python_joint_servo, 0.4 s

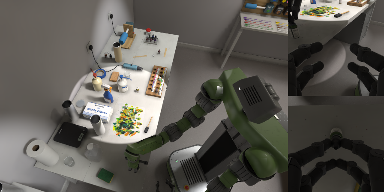R joints -15 19 43 50 124 148 77, 576 -46 86, -2 5 -100, 50 87 4, 12, tips 19 -13 146, 18 14 146, -18 6 143, -18 -6 143. L joints 23 -21 61 46 128 -143 45, 429 103 67, 0 -96 -27, -100 0 0, 42, tips 18 29 146, 18 -29 147, -18 -29 147, -18 29 147. Torso joints 633. Base. Camera 611 261 1328, -16 -55 -82, -96 27 1
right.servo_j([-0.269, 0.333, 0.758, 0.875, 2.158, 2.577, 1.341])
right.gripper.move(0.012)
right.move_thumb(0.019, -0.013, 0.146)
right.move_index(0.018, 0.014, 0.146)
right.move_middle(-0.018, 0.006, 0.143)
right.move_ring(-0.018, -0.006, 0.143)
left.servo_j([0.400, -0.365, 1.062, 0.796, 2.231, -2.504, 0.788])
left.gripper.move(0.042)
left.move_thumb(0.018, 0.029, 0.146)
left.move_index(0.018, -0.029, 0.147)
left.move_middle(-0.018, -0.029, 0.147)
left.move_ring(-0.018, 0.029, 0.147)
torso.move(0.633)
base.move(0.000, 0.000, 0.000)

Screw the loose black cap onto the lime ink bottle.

right.servo_j([-0.316, 0.200, 0.949, 0.816, 2.234, 2.531, 0.594])
right.gripper.move(0.000)
right.move_thumb(0.019, -0.001, 0.141)
right.move_index(0.019, -0.002, 0.139)
right.move_middle(-0.018, -0.001, 0.140)
right.move_ring(-0.018, 0.001, 0.140)
left.servo_j([0.406, -0.361, 1.061, 0.779, 2.252, -2.525, 0.794])
left.move_thumb(0.019, 0.029, 0.146)
